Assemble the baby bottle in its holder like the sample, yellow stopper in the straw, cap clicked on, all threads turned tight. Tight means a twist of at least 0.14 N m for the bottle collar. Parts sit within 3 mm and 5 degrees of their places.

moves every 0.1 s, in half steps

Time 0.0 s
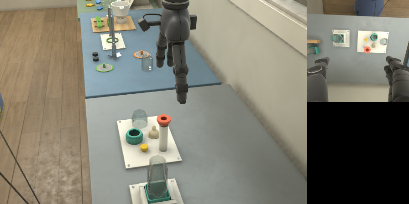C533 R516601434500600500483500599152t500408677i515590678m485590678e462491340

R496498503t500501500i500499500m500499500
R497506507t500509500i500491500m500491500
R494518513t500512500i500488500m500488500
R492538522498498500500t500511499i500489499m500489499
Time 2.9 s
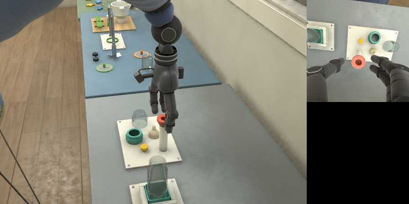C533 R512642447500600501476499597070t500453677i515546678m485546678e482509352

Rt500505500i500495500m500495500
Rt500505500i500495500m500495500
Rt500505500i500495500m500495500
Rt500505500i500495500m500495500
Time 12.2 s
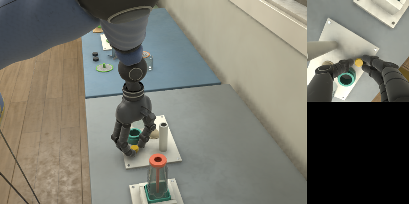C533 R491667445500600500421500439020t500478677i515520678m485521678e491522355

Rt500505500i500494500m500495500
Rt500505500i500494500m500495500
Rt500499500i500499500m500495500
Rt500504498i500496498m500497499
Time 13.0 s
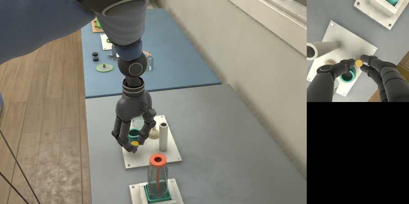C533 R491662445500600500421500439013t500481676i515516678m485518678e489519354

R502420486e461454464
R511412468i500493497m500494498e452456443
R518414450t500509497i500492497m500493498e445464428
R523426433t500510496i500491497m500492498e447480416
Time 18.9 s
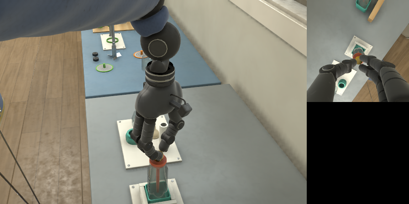C533 R507629399500600500421500439005t500486676i515514678m485513678e458514306

R498512500
R498514500
R496516501
R496520501t500499500
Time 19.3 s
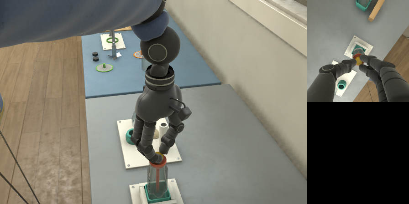C533 R507631399500600500421500439006t500485677i515514678m485514678e459515306

R498522500
R496524501
R496520501
Ri500499500m500499500
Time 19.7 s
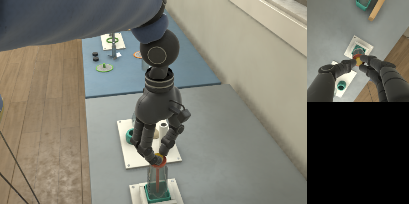C533 R507633399501600500421500439007t500485675i515514678m485514678e459516306

Rt500502500i500497499m500497499
Rt500503499i500496499m500496499
hold
R498522500
R498524500
R496528501
R496530499
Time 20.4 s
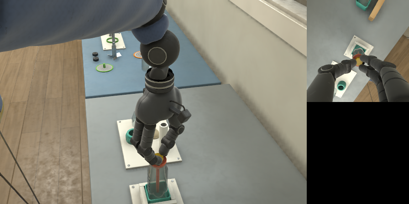C533 R507633399500600500421500439006t500485675i515515677m485514677e460516306

R498530498
hold
hold
R496494501t500502500i500497500m500497500e494496499
R497464509t500501500i500499500m500499500e487480504
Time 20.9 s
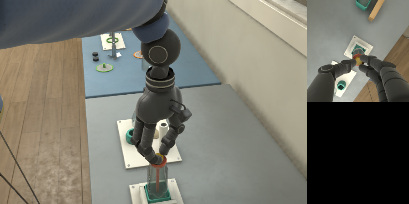C533 R507632399500600500421500439006t500485675i515514678m485513678e459516307

R495456543t500500499i500501500m500501500e503472528
R491466579500498500500t500497500i500504500m500504500e528470556
R491486601500490500500t500489501i500511500m500512500e545474575
R493500603500478500500t500480502i500519501m500520501e548482577
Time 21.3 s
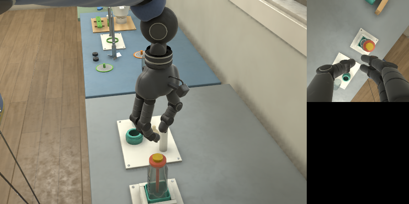C533 R506627416500600499424499435018t500479675i515520677m485520677e464509318

R495506586500452500500t500481502i500519501m500519501e538488567
R495504568502426500500m500513500e526488554
R496502558502414500500t500494500e520488545
R495500554502412500500e518488544
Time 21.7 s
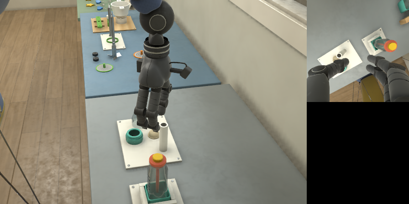C533 R506628428500600499460499408050t500463677i515536678m485535678e470504332

R495502556502412502500m500501500e516490546
R497502555502412502500e514488546
R497502553502412500500
R495502554502412500500
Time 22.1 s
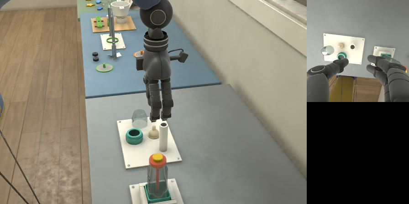C533 R505629441500600500532500405052t500462676i515536678m485536678e473501344

R495504554500412500500e513488551
R497506553500412500500e511486555
R495512556500412500500e514490556
R494522560502418500500e518498558
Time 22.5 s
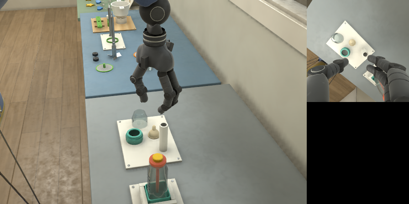C533 R505631453500600499583499444052t500462676i515536678m485536678e475497357

R495544564502444500500
R497564565500472500500
R497584551500490500500
R496588533
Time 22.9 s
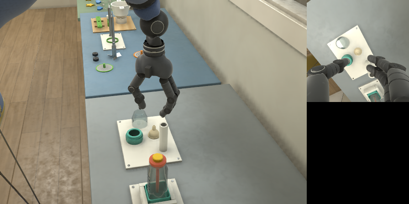C533 R504647465500600499593500463052t500462676i515536678m485536678e483503372

R496572513
R496548503e522532508
R496522501e511516502
R496506503e506508499
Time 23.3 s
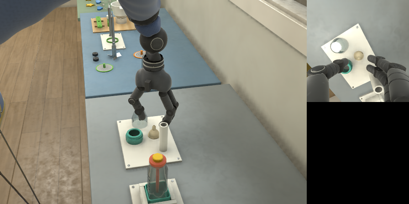C533 R504656465500600499593500462052t500462676i515536678m485536678e488510375

hold
hold
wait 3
R500498500
hold
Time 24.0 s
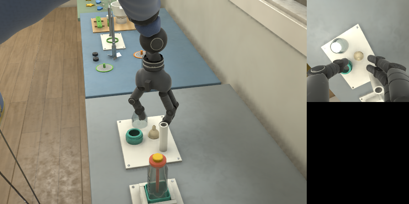C533 R504656466500600500593500462052t500462676i515536678m485536678e489510375

hold
hold
R496512501t500505500i500494500m500495500
R496528501
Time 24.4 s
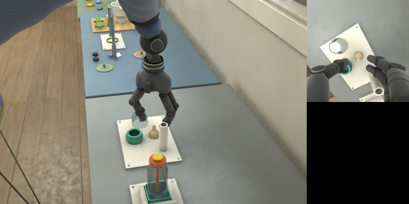C533 R504658465500600500593500462047t500464676i515534678m485534678e489511375

R498542500t500505500i500494500
R498548500t500505500i500494500m500495500
R498540500502500500500t500505500i500494500
R496526501t500505500i500494500m500496500
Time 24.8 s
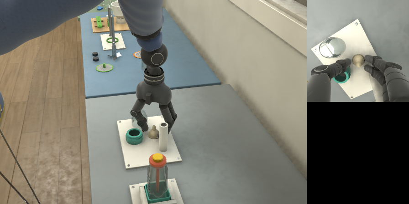C533 R505666465500600500592500462036t500470676i515527678m485529678e493517376

R496512501t500505500i500494500m500496500
Rt500504500i500494500m500496500
Rt500504500i500494500m500496500
Rt500499500i500499499m500496500
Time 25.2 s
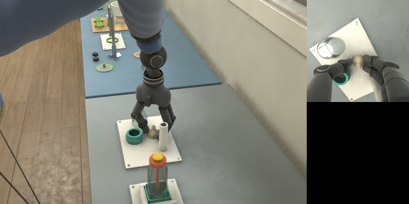C533 R504668465500600500592500462026t500474677i515522679m485524678e494518376

Rt500499500i500500499m500496500
Rm500496500
Rm500501500
Rt500504499i500497499m500499499
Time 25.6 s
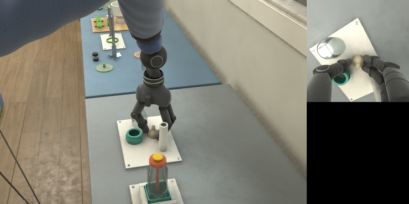C533 R504668465500600501592500462027t500473677i515523678m485522678e494518376

Rt500507498i500495499m500497499
Rt500508497i500494498m500494498
R498494502t500507498
R498480502t500505499i500495499m500495499e492488501
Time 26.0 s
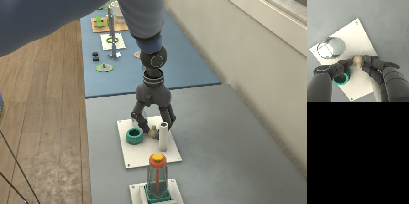C533 R504668465500600501592500462024t500475676i515522678m485522678e494518376

R498462500
R498434500500502500500
R498412498500504500500t500506498m500496499
R498400490498510500500
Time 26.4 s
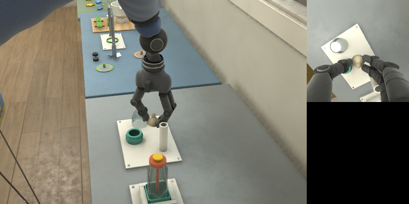C533 R504656465500600501592500461024t500475676i515521678m485521678e488510373

R498396478498514500500t500507497i500494498m500495498e457444461
R499402462500518500500t500507498e452448445
R501410445500520500500m500494498
R500426427498520500500
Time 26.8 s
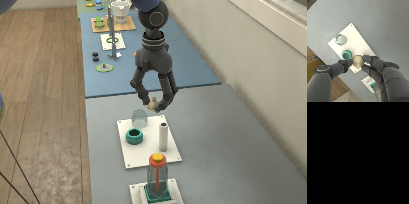C533 R505633455501600501585500448024t500475676i515521678m485521678e478499361

R501440413498520500500
R499460403498520502500
R498474397498520502500e457500406
R500482396498520500500e456504410
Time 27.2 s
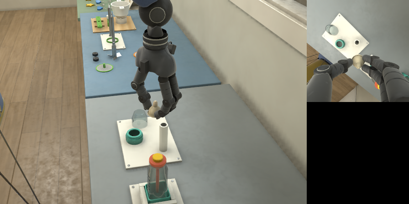C533 R505625433500600501577501436024t500475676i515521678m485521678e468497340

R498486397498518500500e456510410
R500488396498518500500e456518410
R500488394498518500500e456526410
R499490399498514500500e467550404
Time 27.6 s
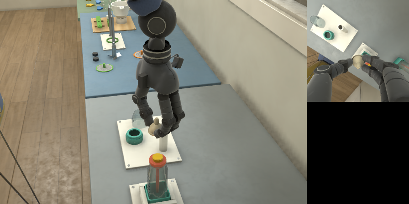C533 R506623413500600501569501427024t500475676i515521678m485521678e458500320

R500492407e471552414
R501506437498504498500
R499518470
R497516492496500501500
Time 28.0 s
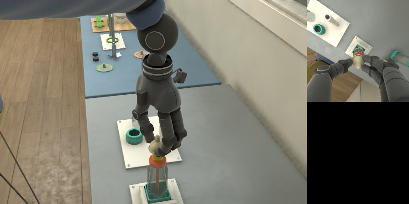C533 R506625398500600501565501424024t500475676i515521678m485521678e453508307

hold
R498498500
hold
hold
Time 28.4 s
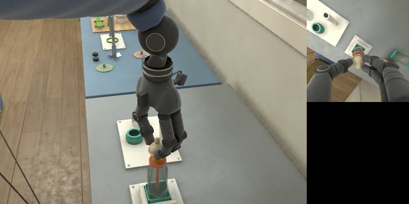C533 R506626398500600500566500425024t500475676i515521678m485521678e454509307

hold
R501512504
R503526504
R500530502
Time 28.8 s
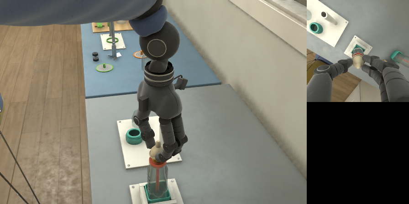C533 R507630398500600500566500425024t500475676i515521678m485521678e455510307

R498524502500500498500
R496512503
hold
hold
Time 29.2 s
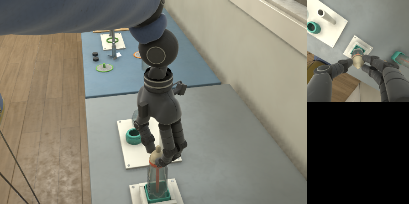C533 R506632398501600500566500425024t500475676i515521678m485521678e457512307

hold
R498496502t500505499i500495499m500496499
Rt500502500i500498500m500499500
Rt500499500i500501500m500501500
R498492500t500498500i500502500m500502500
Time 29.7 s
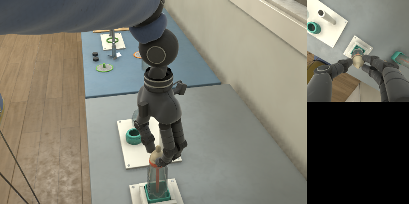C533 R507632398501600500566500425025t500474677i515522678m485522678e457512307

R498474500t500497500i500504500m500503500
R497454505t500496500i500505500m500504500e484482501
R493428517t500489500i500513500m500513500e479466510
R488416535500502500500t500481500i500520500m500520500e481458521
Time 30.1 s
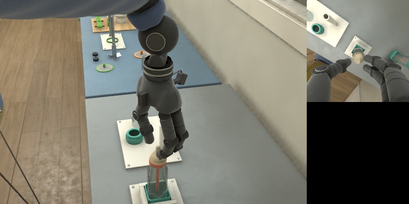C533 R506624400501600500566500425037t500468677i515528678m485528678e453507308

R481444564500506500500t500483500i500519500m500520500
R475492590498508500500
R475532600498508500500
R474552598500506502500e561506569
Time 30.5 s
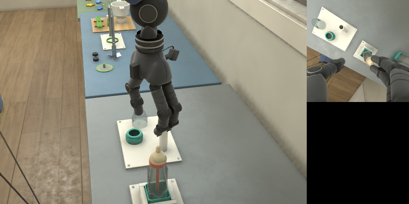C533 R502620416501600499562498421072t500452677i515547678m485547678e460501321

R471560592502506502500t500499500e560512567
R469562591502508500500e561518569
R469562591502508500500e562524575
R471562592502508500500e562528579
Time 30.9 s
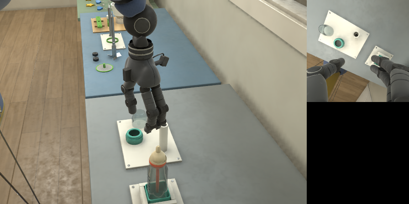C533 R496633436500600499558499418073t500451677i515547678m485548678e472503339

R474562594502508500500e561530583
R473564592502508500500e559534585
R475566581e554540580
R479568569502504498500e551544570
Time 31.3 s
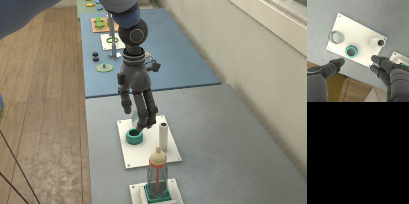C533 R491647454500600499554499416073t500451677i515547678m485548678e485509360

R487562543e538542544
R493548517e525536518
R496524503e514522498
R498506500502500500500e505510493
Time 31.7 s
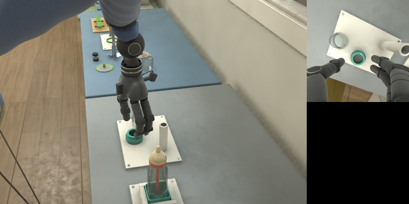C533 R489657460500600499552499415074t500451677i515547678m485548678e490516367

hold
hold
R496508503t500504500i500496500m500496500
R496522503t500505500i500495500m500495500
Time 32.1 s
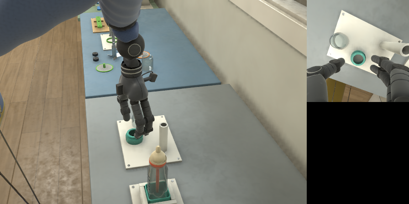C533 R489658460500600500553500415072t500452677i515547678m485547678e491516367

R496534503t500505500i500495500m500495500
R496538501t500505500i500495500m500495500
R496532501t500505500i500495500m500495500
R498522500t500505500i500495500m500495500
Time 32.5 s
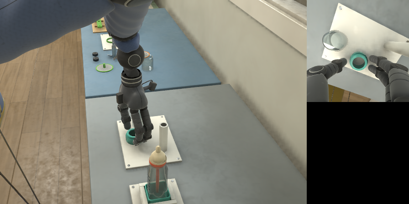C533 R489666460500600500552500415060t500458677i515540678m485541678e494522369

R498510502t500505500i500494500m500495500
Rt500506500i500494500m500495500
Rt500506500i500494500m500495500
Rt500502500i500499500m500495500
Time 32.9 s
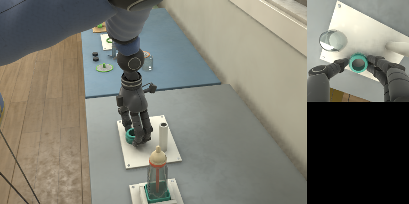C533 R489668460500600500552500415048t500464677i515535679m485535678e495523369

Rt500502499i500498499m500499500
Rt500509498i500493498m500495499
R498494500t500516496i500488497m500490498
R498482500t500520494i500485496m500487496
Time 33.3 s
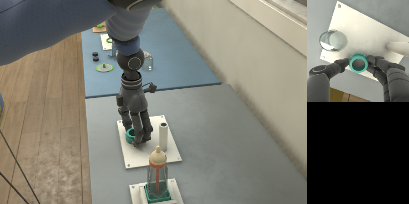C533 R489667460500600500552500415046t500466677i515534678m485534678e495523369

R498464500m500486496e487478486
R499440496i500484496e476460478
R502420487500498500500m500486497e465450463
R505412471500496500500e458452442
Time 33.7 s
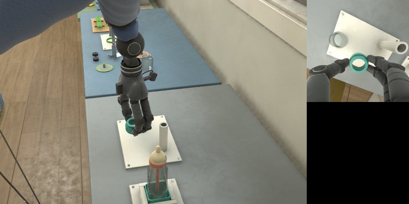C533 R489656459501600500553500415045t500466676i515534678m485534678e489514365

R512414451500494502500e453458427
R517426436500494502500
R520436426498494500500
R521444419498494500500
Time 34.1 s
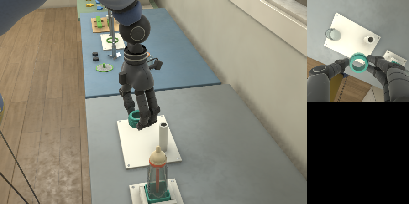C533 R494639443500600501557500418045t500466676i515534678m485534678e479507347

R520444417498492500500e447484416
R520446417498492500500e446484420
R520446417498494500500e446488424
R522448417498494500500e447494426
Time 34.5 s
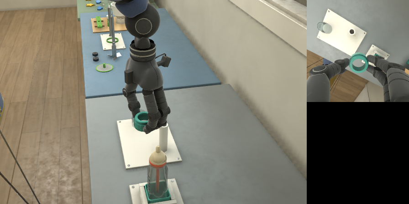C533 R498629427500600501561501421045t500466676i515534678m485534678e467503329

R522446417498492500500e445496430
R522446417498494498500e446498434
R521448419498494498500e449500440
R521460421e456506447
